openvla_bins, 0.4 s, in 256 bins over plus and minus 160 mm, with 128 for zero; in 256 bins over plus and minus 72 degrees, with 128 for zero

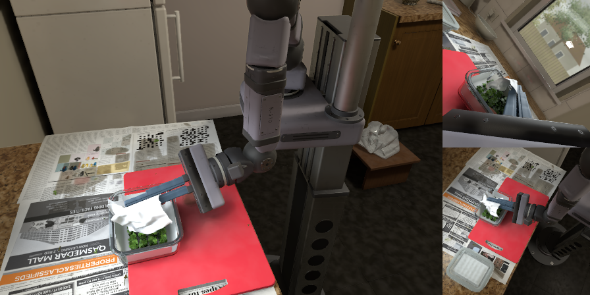R -169 111 681, -91 34 -23, -37 -93 9, 2. Camera 570, 0 -81 -58

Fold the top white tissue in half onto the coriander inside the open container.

128 120 125 134 129 131 8
